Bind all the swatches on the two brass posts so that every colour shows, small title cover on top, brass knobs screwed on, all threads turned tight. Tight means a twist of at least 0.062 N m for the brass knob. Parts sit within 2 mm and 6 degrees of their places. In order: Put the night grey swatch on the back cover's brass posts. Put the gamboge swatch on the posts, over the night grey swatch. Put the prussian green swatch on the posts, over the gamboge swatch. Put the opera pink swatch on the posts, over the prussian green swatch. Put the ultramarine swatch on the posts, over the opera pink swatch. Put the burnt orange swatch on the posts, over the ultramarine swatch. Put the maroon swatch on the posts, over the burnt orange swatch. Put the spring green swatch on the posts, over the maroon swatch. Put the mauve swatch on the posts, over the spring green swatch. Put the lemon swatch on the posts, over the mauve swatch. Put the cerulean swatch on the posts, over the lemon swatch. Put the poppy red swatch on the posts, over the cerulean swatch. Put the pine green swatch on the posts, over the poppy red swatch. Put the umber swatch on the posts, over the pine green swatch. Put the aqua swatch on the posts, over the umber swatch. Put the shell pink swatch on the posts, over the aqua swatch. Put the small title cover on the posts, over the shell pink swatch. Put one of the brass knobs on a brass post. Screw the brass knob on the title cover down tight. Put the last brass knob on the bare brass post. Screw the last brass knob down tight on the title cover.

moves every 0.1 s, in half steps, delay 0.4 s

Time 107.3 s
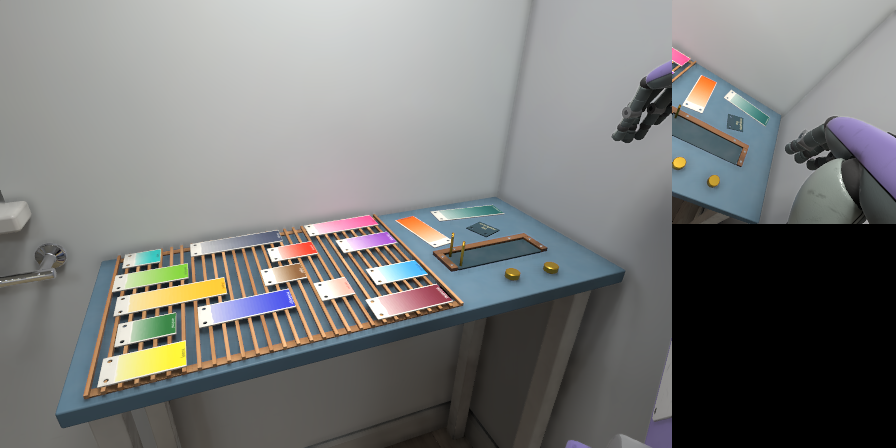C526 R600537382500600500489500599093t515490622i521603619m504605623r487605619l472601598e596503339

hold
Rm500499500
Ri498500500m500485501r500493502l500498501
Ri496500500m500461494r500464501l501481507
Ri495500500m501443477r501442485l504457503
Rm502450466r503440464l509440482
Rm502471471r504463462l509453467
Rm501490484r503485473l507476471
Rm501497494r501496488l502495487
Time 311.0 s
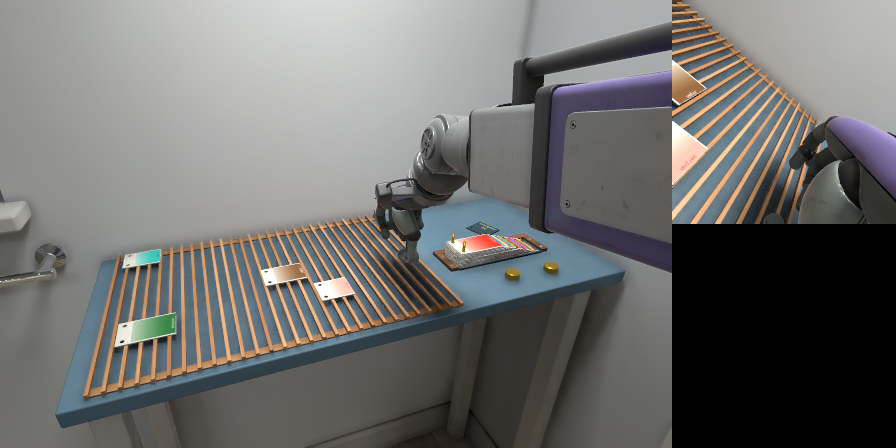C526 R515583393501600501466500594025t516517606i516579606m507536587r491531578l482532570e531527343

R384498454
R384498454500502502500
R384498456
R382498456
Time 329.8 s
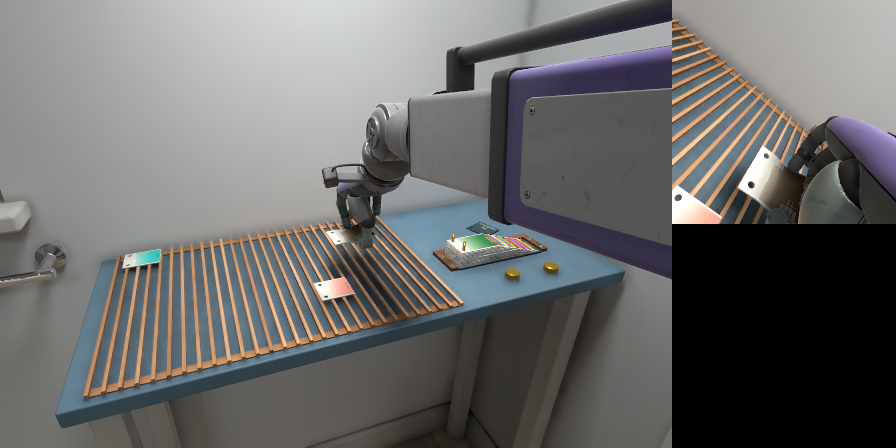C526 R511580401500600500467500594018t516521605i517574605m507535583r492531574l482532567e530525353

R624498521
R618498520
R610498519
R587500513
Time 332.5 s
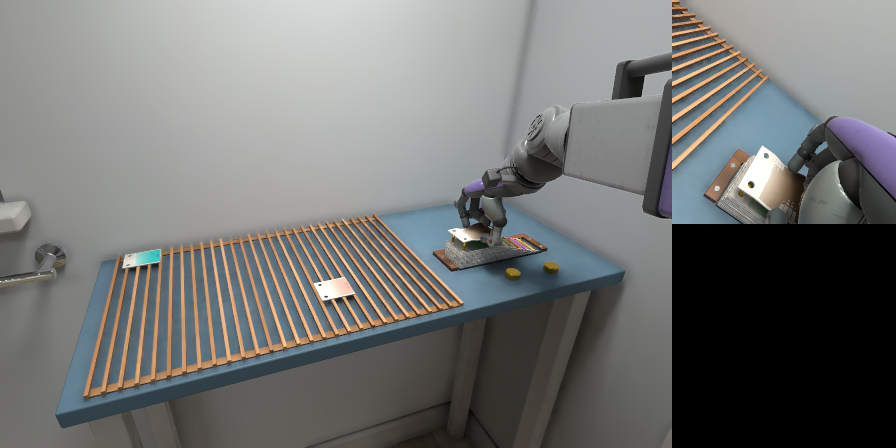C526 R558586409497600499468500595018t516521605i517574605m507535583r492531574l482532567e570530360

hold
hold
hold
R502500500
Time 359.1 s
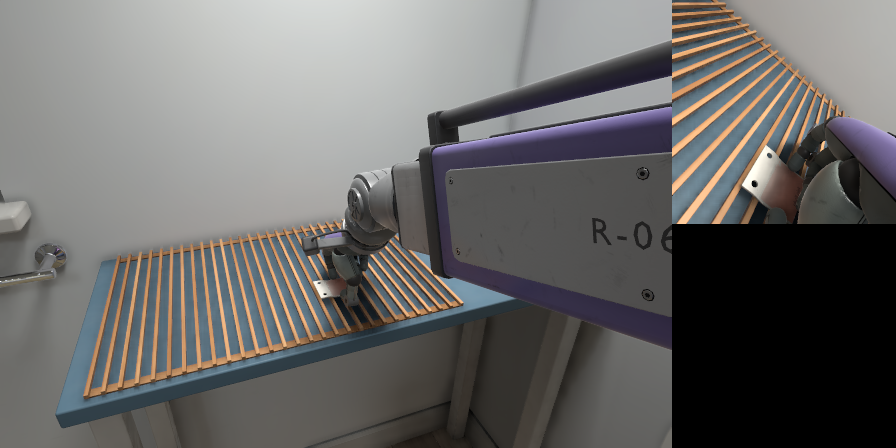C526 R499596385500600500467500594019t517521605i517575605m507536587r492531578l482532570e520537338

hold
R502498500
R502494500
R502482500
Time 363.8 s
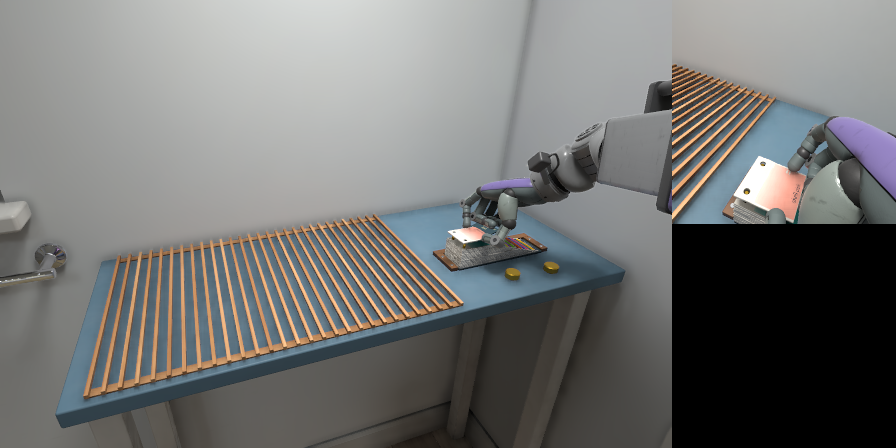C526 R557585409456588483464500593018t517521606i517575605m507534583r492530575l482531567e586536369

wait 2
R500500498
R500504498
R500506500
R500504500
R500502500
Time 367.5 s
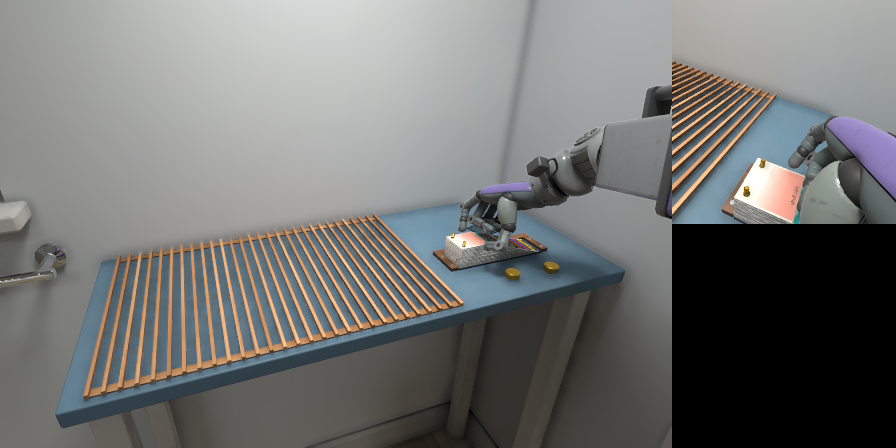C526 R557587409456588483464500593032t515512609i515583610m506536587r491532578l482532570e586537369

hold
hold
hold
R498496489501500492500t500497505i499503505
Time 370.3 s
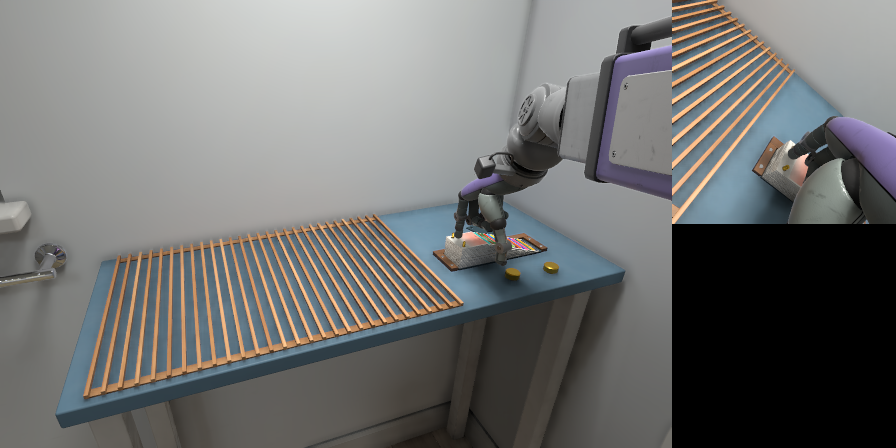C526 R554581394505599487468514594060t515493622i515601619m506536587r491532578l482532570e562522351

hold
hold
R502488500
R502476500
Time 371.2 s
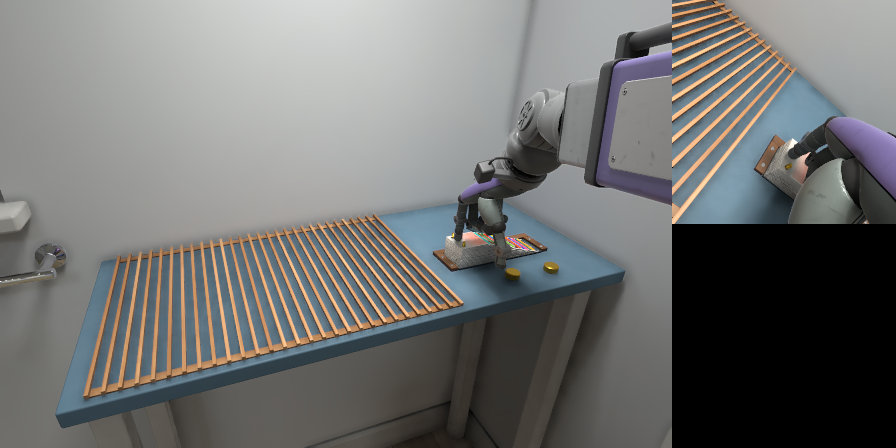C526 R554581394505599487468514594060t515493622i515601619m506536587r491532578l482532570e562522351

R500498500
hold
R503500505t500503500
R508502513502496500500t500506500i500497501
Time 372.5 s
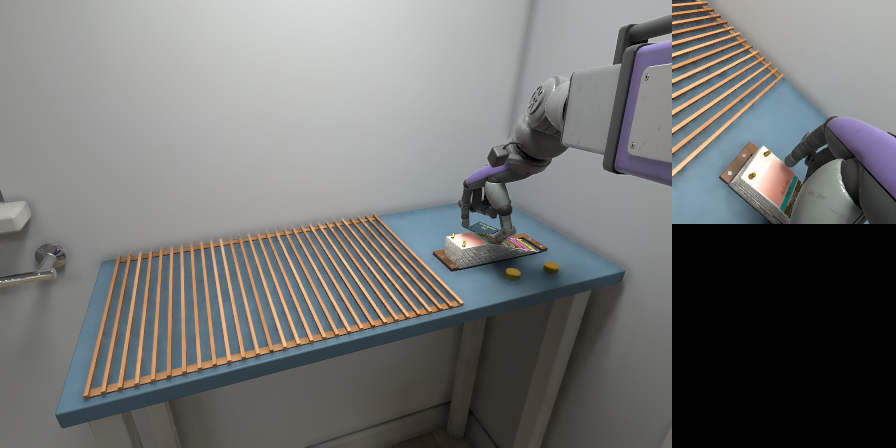C526 R559579406504599490460511591036t515510614i515588619m506536587r491532578l482532570e569522363

R539528580508484503500t500502499i500498499m501500500r500499500l501500501
R536530573508486503500t501506499i501494497m500499498r500499498l501500499
R530530560506488503500t500498499i500501498m500501502r500500501l500501502
R523528544504490503500t500496501i500503499
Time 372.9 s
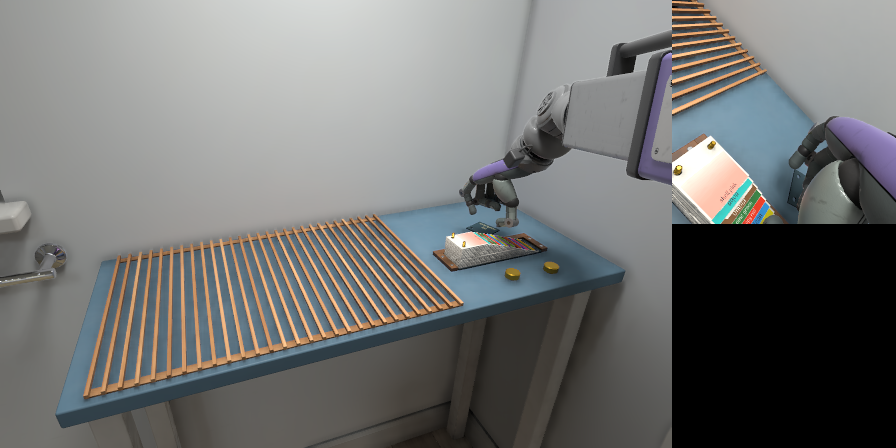C526 R567584422503600495450506586026t516517607i516580608m506536587r491532578l482532570e578527378

R515524529t500495501
R508516513502498500500
R501508504
hold
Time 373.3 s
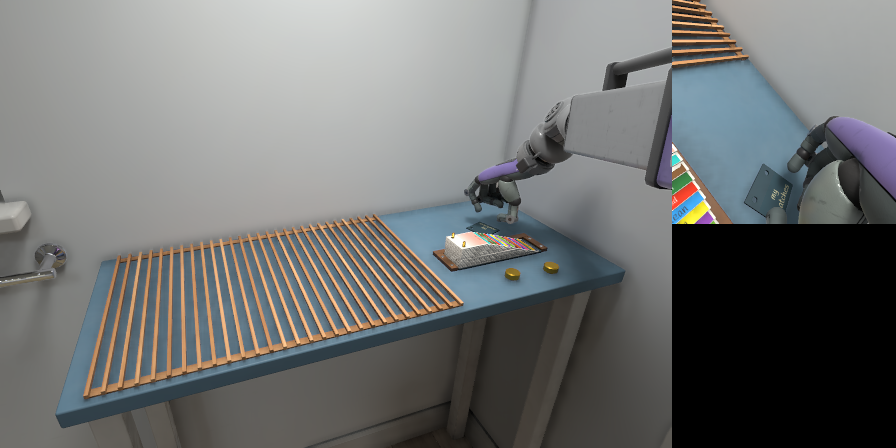C526 R574591438501600499441501580018t516521606i517575605m506536586r491531578l482532570e589535395

R500498498
hold
hold
hold
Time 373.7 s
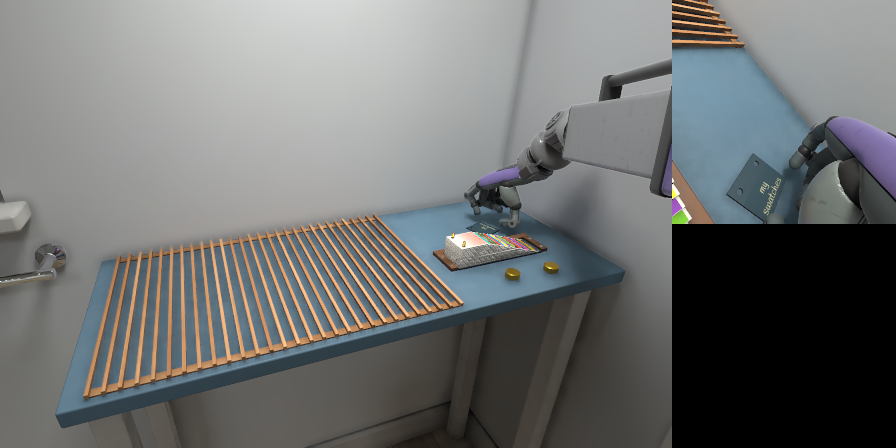C526 R576594441500600500439500579024t516518607i516578605m507536587r491531578l481532571e590537397

R500506498
R500516500
R500522500
R500520500
R500512498
hold
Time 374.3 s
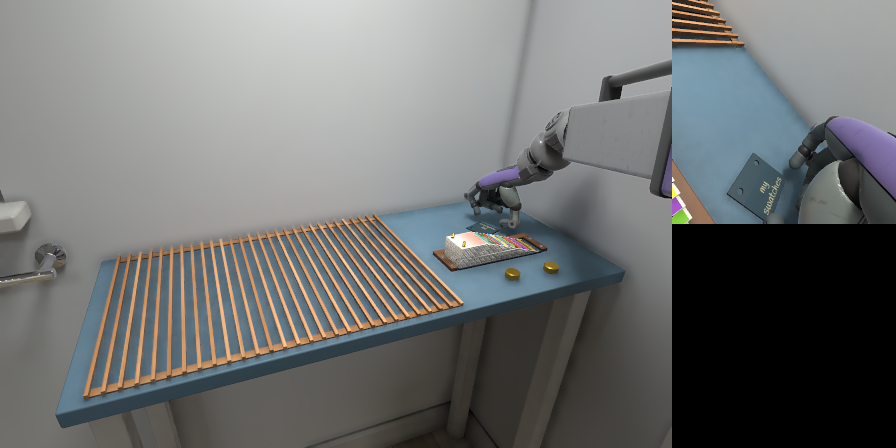C526 R576595441500600500439500580024t516518607i516578605m507536587r491531578l481532571e590539397

hold
Rt500502500i500498500
Rt501504498i501495500
hold
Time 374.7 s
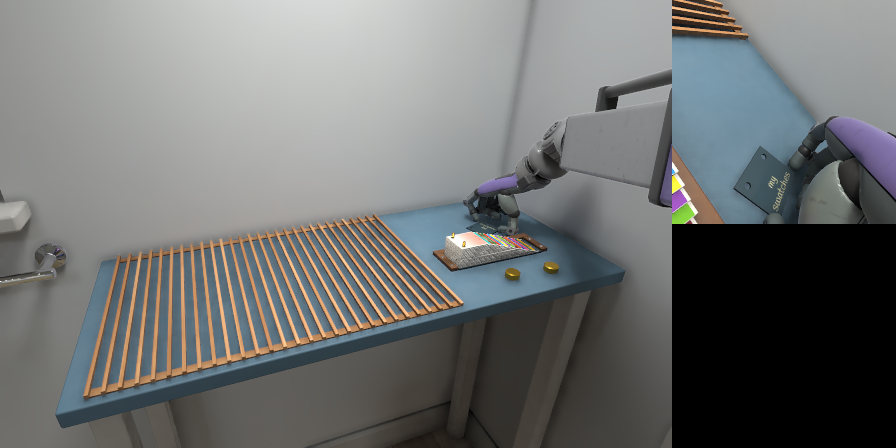C526 R576598441500600500439501580024t516518606i516578605m507536587r491531578l481532571e590541398

Rt501504498i501495500
Rt500501500i500499499m500499499r500500498l501500499
Rm500499497r500500497l501500498
Rr500499497l501499498
Ri500498500m500499497r500499497l501499498
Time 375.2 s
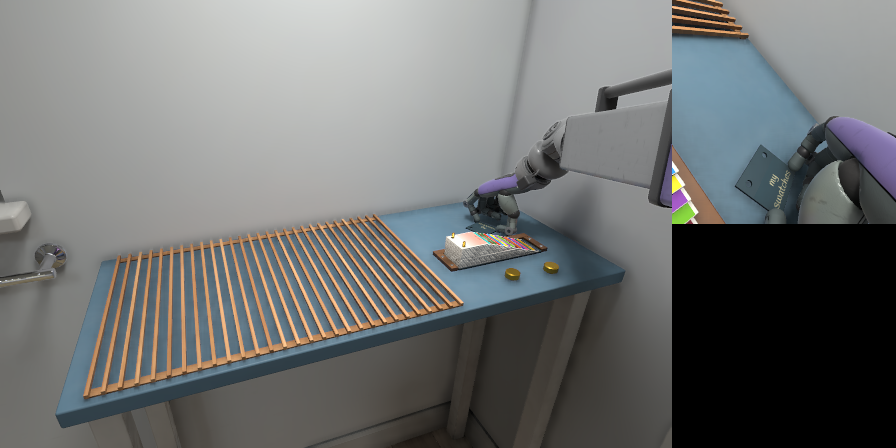C526 R576598441500600500439500580020t517521605i517575605m507536587r491531578l481532571e590541398

Rt500501500r500499497
hold
Rm500500499
hold
hold
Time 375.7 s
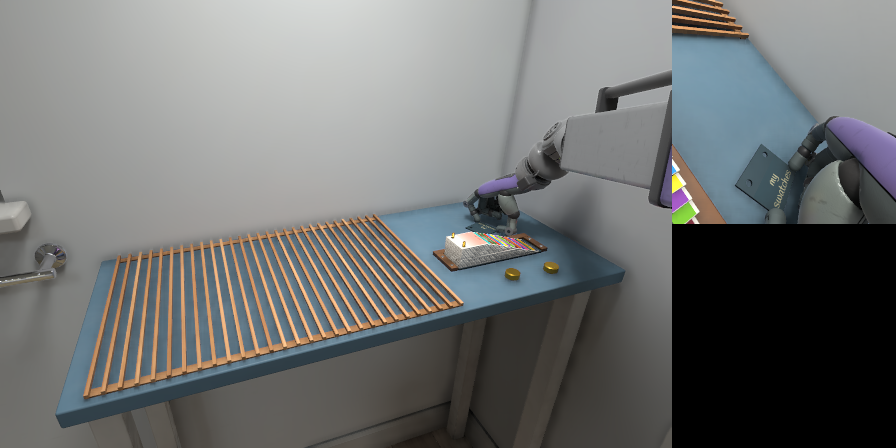C526 R576598441500600500439500580019t517521605i517575605m507535583r491530575l482531567e590541398

R500496498
R500488498
R500476498
R496460489500502500500
R490442476500506500500
R479434456500512500500
R468438436500518500500
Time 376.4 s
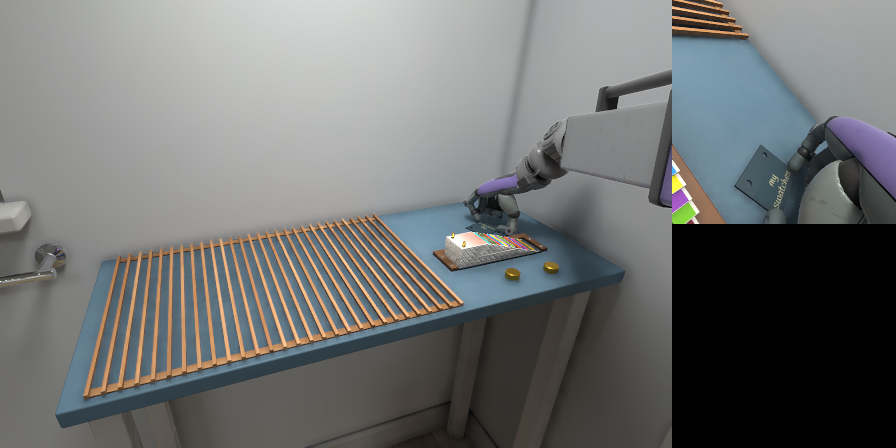C526 R576597441500600500439500580019t517520605i517575605m507535582r491530575l482531567e590539397

R459452416500522500500
R457466408500526500500
R457480408500526500500
R461490416500524500500
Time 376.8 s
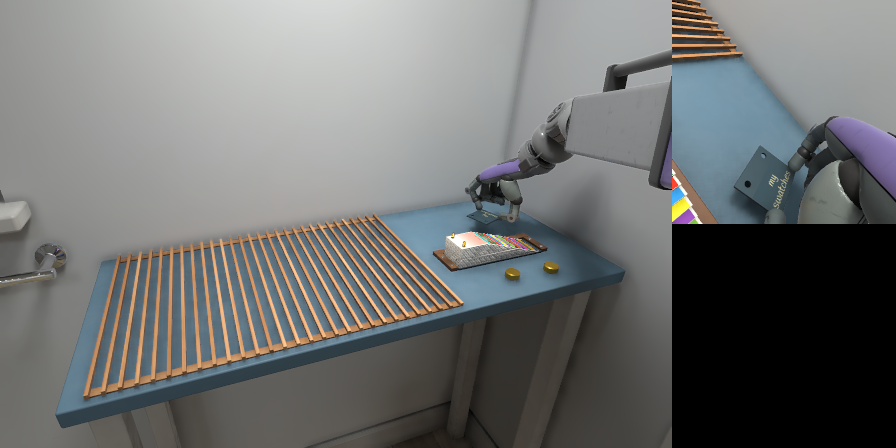C526 R574588437500600500443500582019t517520605i517575605m507535582r491530575l482531567e588532392

R467494432500520500500
R476496449500514500500
R485498469500508500500
R494500485
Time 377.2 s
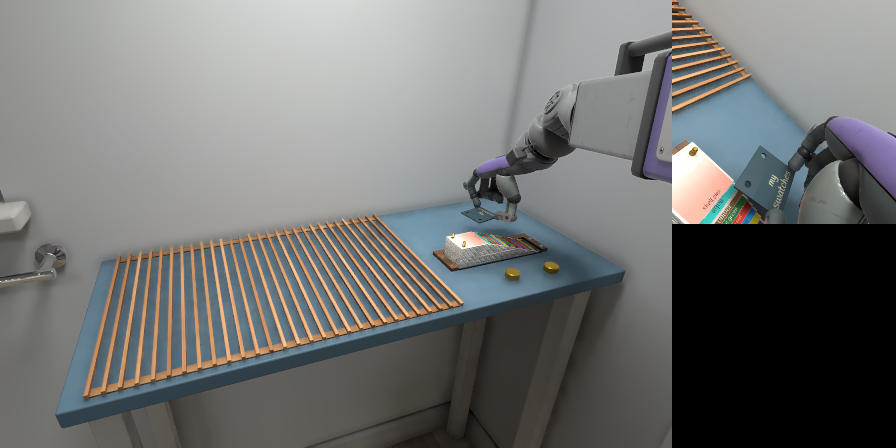C526 R566581420500600500457500590019t517520605i517575605m507535582r491530575l482531567e577525372

hold
hold
hold
R492510501
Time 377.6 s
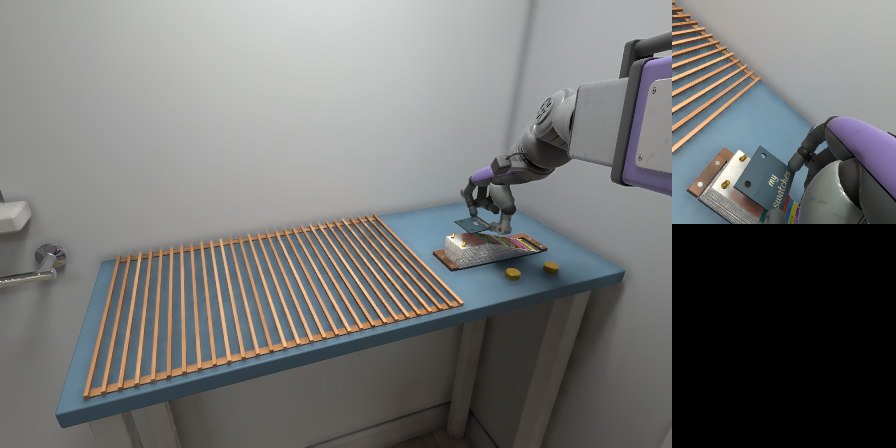C526 R560580409500600500467500594019t517520605i517575605m507535582r491530575l482531567e570525360

R484520501
R486522502500498500500
R494514501
R498508500
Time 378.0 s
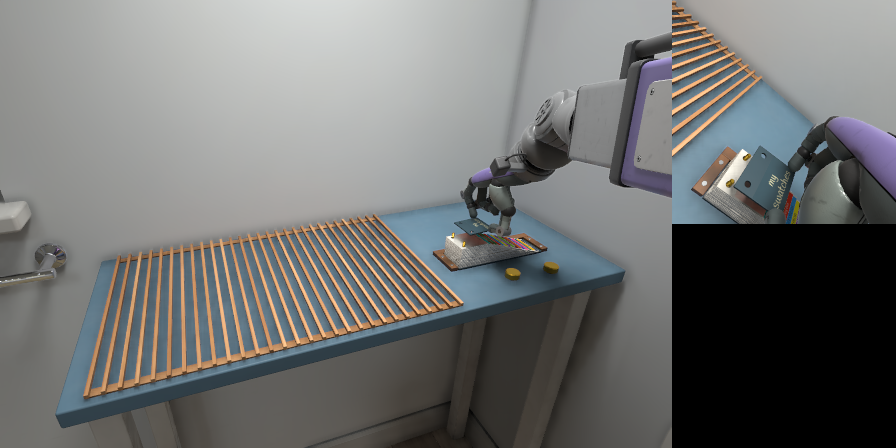C526 R560580409500600500467500594019t517520605i517575605m507535582r491530575l482531567e570525360

R500508498
R500508498
R500510500
R500506500
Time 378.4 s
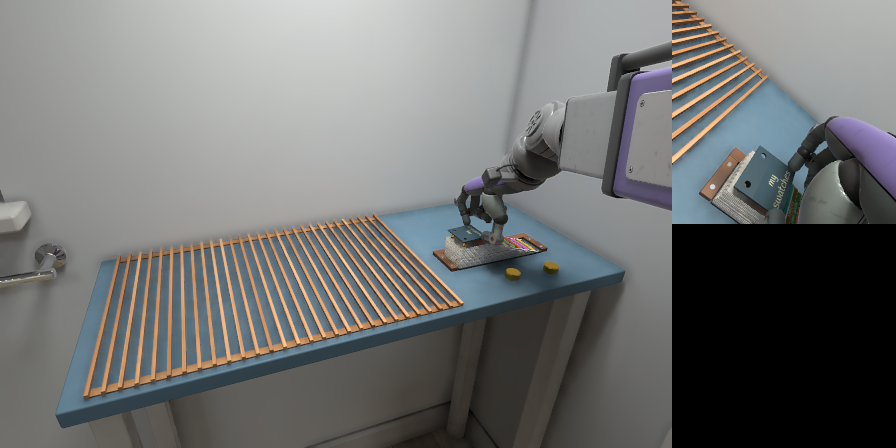C526 R558584410500600500466500594019t517520605i517575605m507535582r491530575l482531567e568528360

hold
hold
R500502498
R500504498
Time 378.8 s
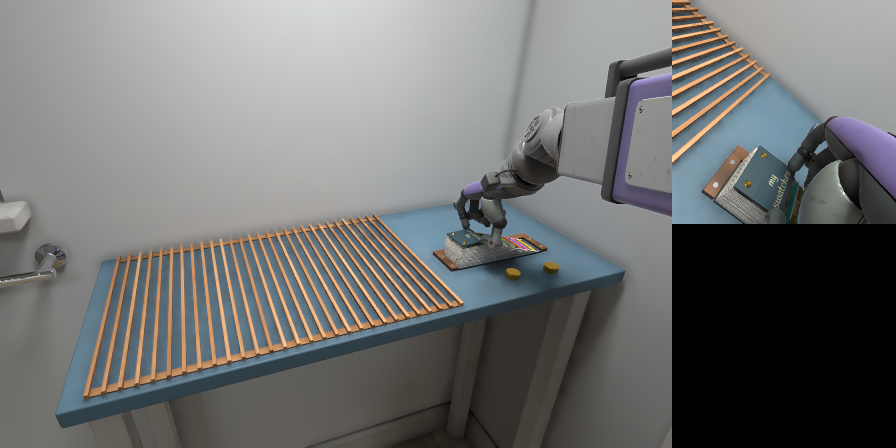C526 R558586410500600500466500594019t517520605i517575605m507535582r491530575l482531567e568529360

hold
R500502500
hold
hold
hold
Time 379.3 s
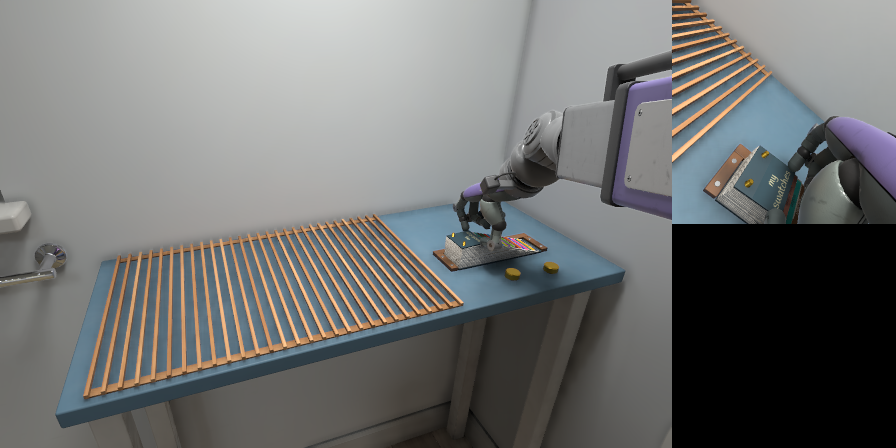C526 R558587409500600500466500594019t517520605i517575605m507535582r491530575l482531567e568530360

Ri500499500l501500500
Rt500501500r500500499l501500500
Rt500499500i500501500r500500501l500500501
R502498498r500500501l500500501
Rt500499501i500502500r500500499l500501500
Rt499497501i499503500m500501502r500501501l500501501
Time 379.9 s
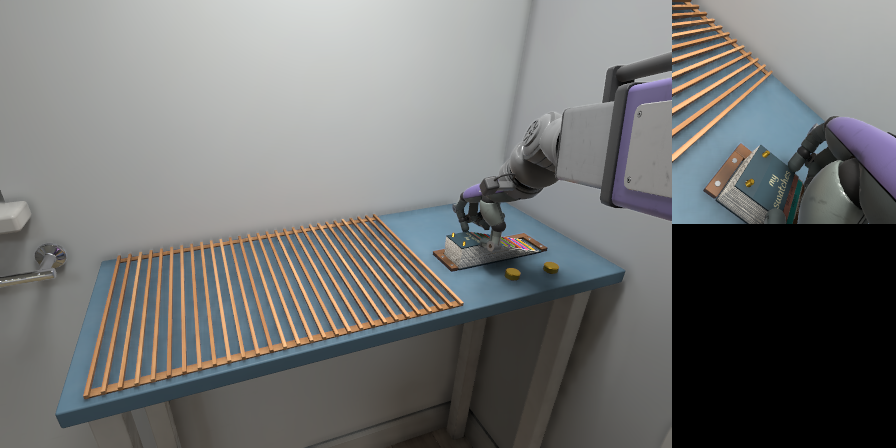C526 R558587410500600500466500594019t517520605i517575605m507535582r491530575l482531567e568530360

Rm500501503r500501502l500501502
Rm500501503
Ri500501500m500501503
Rr500500501l501500502
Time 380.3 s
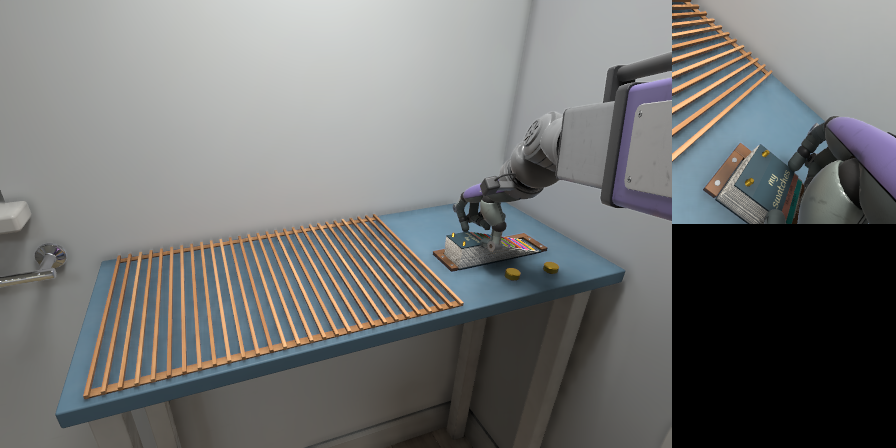C526 R558587409500600500466500594021t517519606i517576605m507535582r491530575l482531567e568530360

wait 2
R500488500
R500478500
R500464498
R500456498
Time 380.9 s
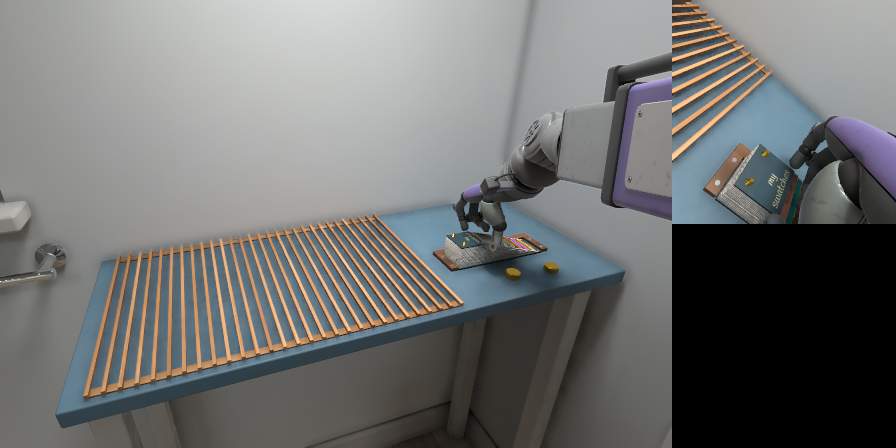C526 R558587409500600500466500594025t516517607i516579605m507537587r492531578l482532570e568530360

R500458498
R500468500
R500482500
hold
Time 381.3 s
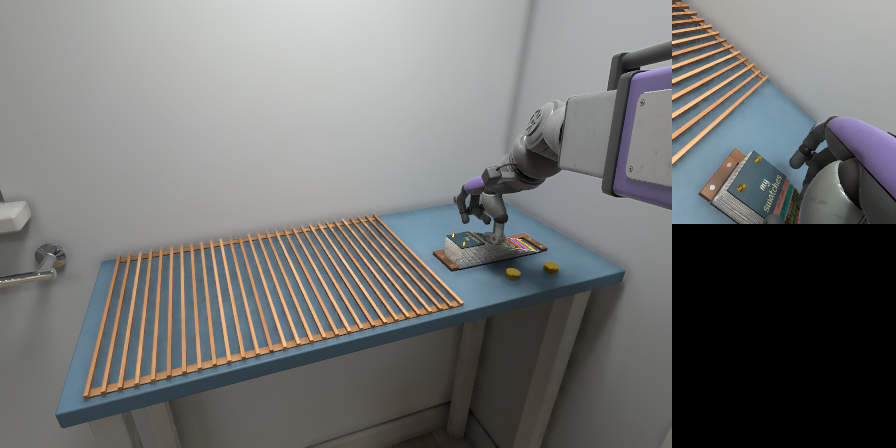C526 R558581409501600500466500594025t516517607i516579605m507537587r492531578l482532570e568526360

hold
hold
Rt500499501i500501502
Rt501495506i500507509m499505509
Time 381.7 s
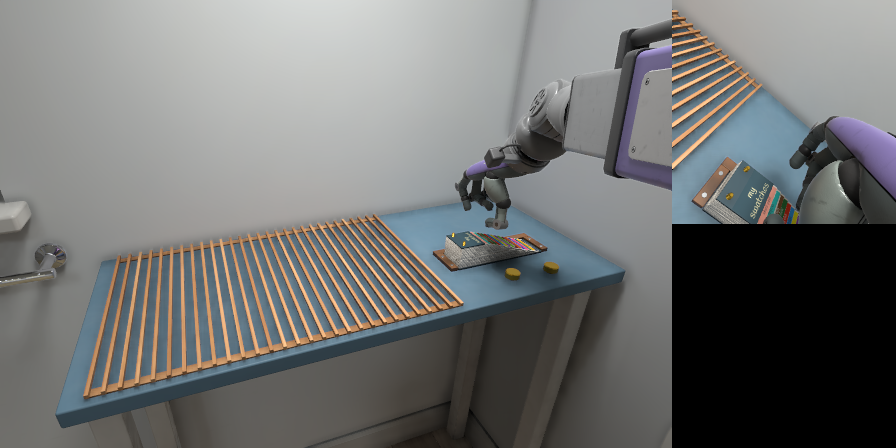C526 R558577410500600500466500594025t516517607i516579605m507537587r492531578l482532570e568522360

Rt502487512i502516513m498521527
Rt500479513i504520511m499550535
Rt497479509i506516505m501559525
Rt500487504i506508501m502542509
Rt501494501i504503500m501523500
Rt499498500
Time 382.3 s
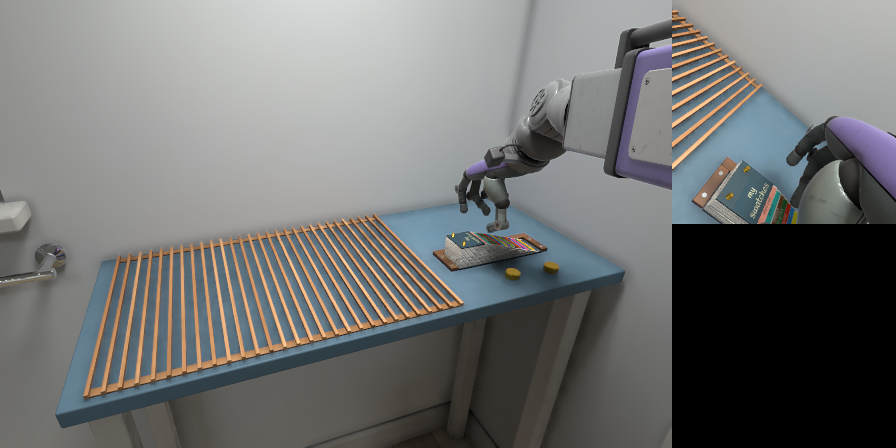C526 R558577410500600500466500594057t518504618i518595618m505558614r492531578l482532570e568522360

Rm500505499
R503498496500496500500t498503499i500497501m500496499
R505500495500486500500t500507500i500494502m500492500
R508500491500472502500t500509500i500491503m500489500
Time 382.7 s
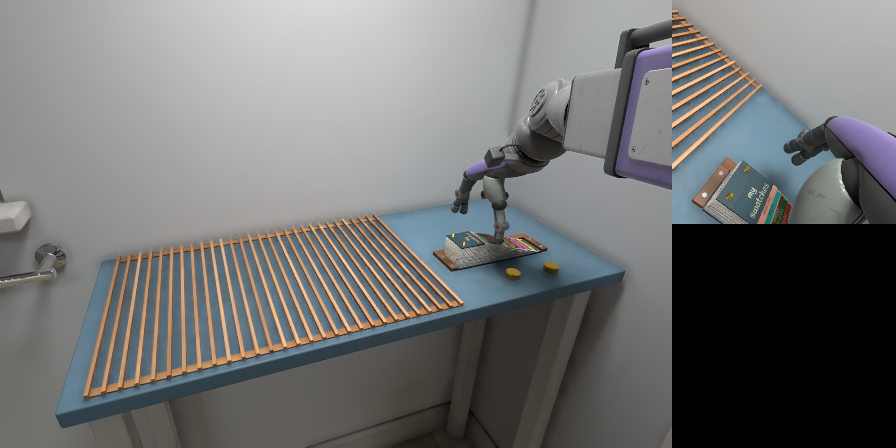C526 R558577410500600500466500594093t517491622i524603619m506603623r492531578l482532570e568522360

R512502488500458502500t500510500i500490502m500489500
R515504484500446500500t500511500i500490502m500489500
R517504483500440500500t500511500i500490501m500489500
R517504481500438500500t500510500i500490501m500489500
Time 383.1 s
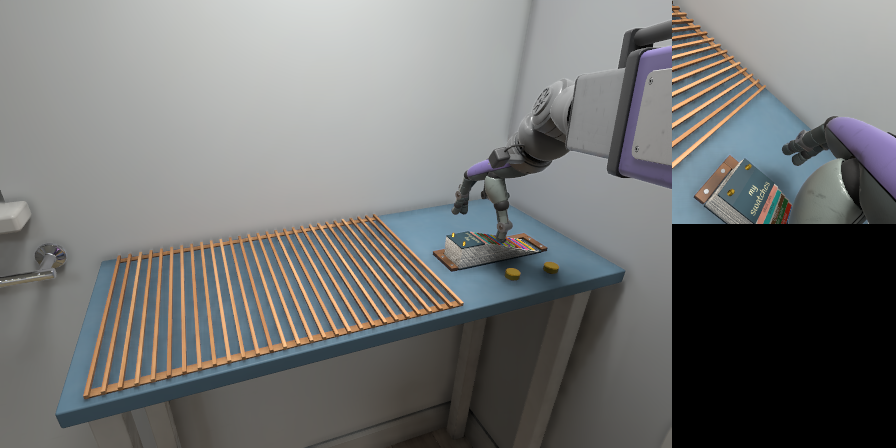C526 R558577409501600500461500592088t515495622i524599621m506598623r492531578l482532570e569522360

R517504481500436500500t500507500i500490500m500489500
R517506481500436500500t500506500i500489500m500490500
R517506481498436500500t500506500i500491500m500495500
R517506481498436500500t500507500i500497500m500497500
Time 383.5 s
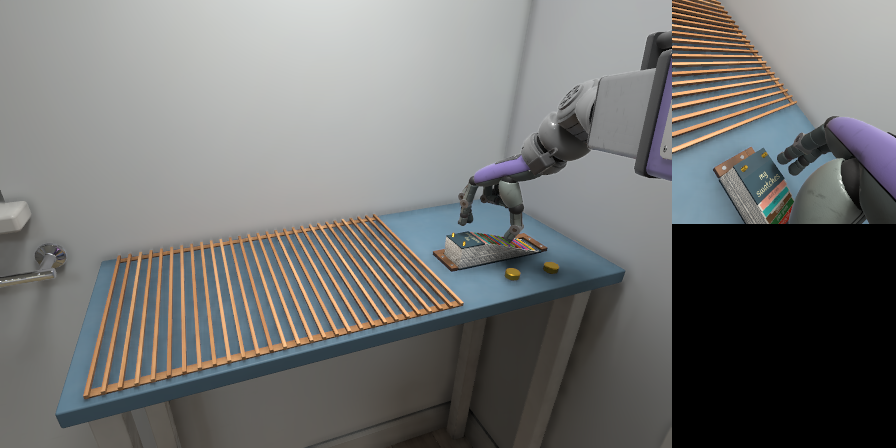C526 R561578406500600500427500568058t515510622i524584623m506582623r492531578l482532570e579523365

R517504481498436500500t500507500i500497500
R517506481498436500500t500507498i499492499m500493498r500500498l500500499
R517506481498436500500t500496500i500498500m500499500r500500499l500501500
R517510481498436500500t500498500i500501500
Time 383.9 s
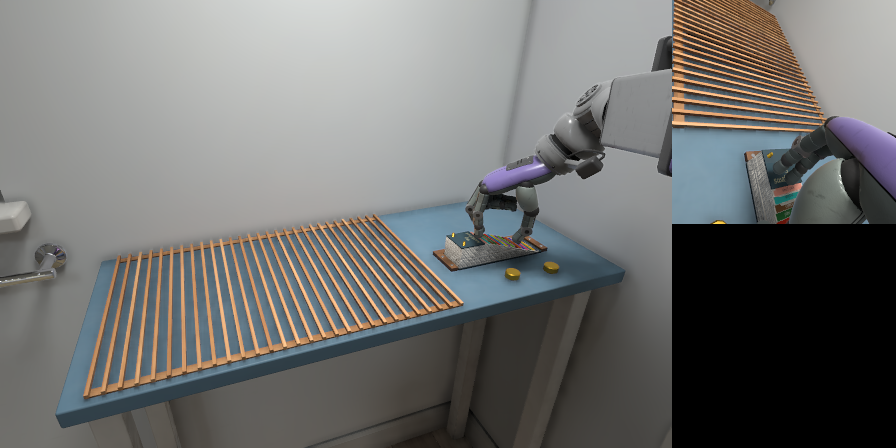C526 R564579402500600501407500537042t515517622i524574623m506574623r492531578l482532570e585524370

R515512480498436500500t500501501
R515520482498440500500
R513528484498448500500t500503500
R510532488498460500500
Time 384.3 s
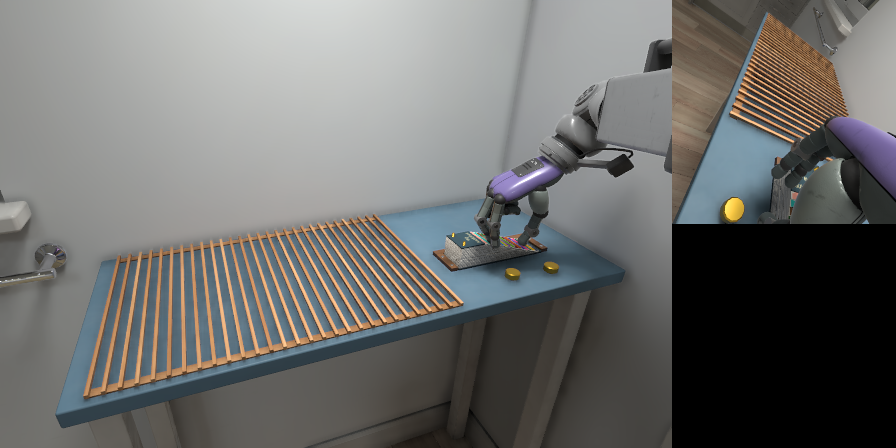C526 R568581398500600501401500489036t515519622i524570623m506571623r492531578l482532570e589526381

R505528493498478498500
R503520496498490498500
hold
R500502498500500500500
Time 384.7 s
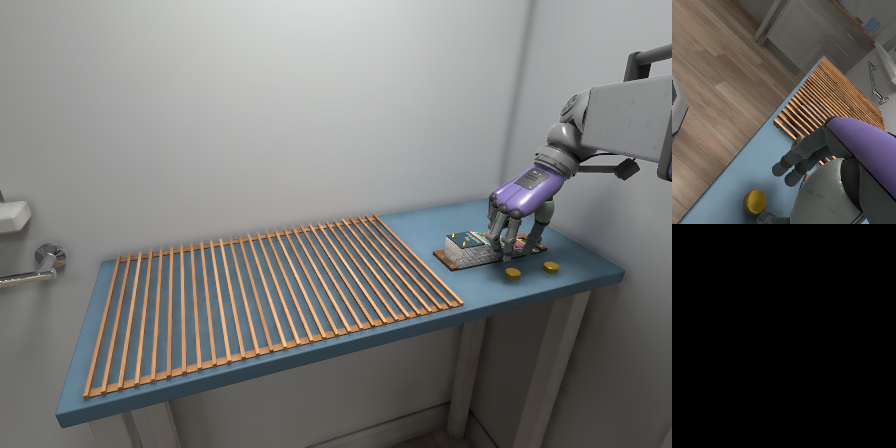C526 R570586395499600500411500455034t515523622i524572623m506572623r492531578l482532570e588531387

hold
hold
R498508500
R496516497
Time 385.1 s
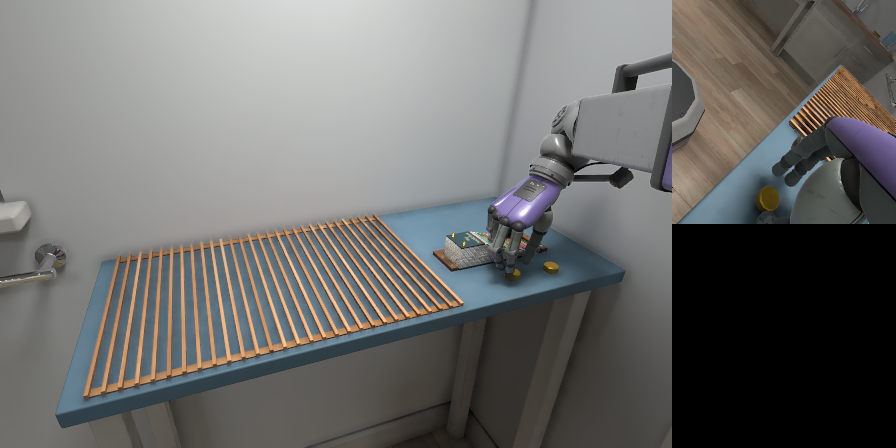C526 R571589395500600500413500451033t515523622i524572623m506572623r492531578l482532570e588533388

R496522497
R498520498
R500512500
hold
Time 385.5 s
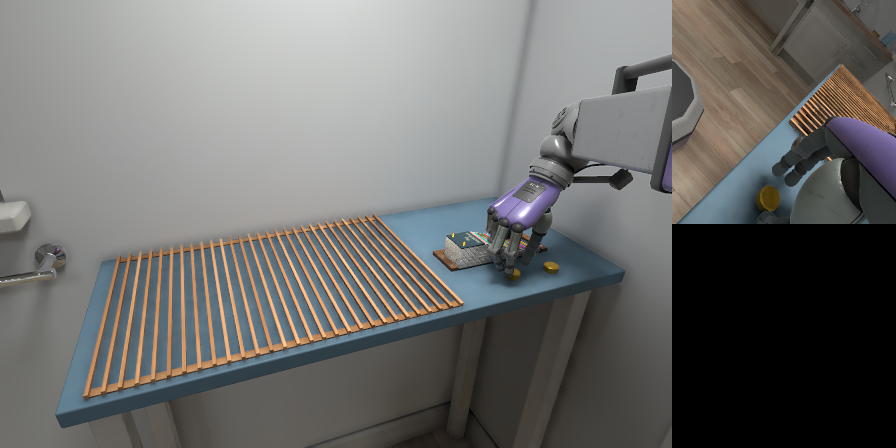C526 R570591395500600500413500451033t515523622i524572623m506572623r492531578l482532570e588534388

hold
hold
Rt500504500i500497500m500496500
Rt500507500i500493500m500493500
